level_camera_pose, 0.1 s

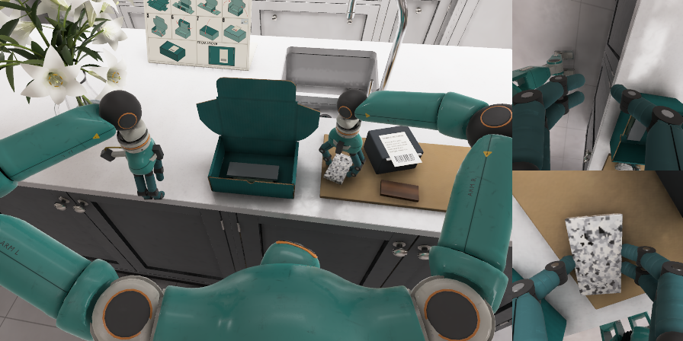R 205 789 605, 2 100 0, 85 -2 -53, 50, tips 0 -34 144, 12 33 146, -12 33 146. L -263 647 457, 0 100 0, 2 0 100, 30, tips 0 24 145, 12 -22 146, -12 -23 146. Base. Camera 824, -4 80 60, 100 5 0
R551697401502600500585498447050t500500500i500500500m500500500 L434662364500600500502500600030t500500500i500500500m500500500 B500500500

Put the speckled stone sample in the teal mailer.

R551685401502600500585498447035t500522494i500482496m500483497
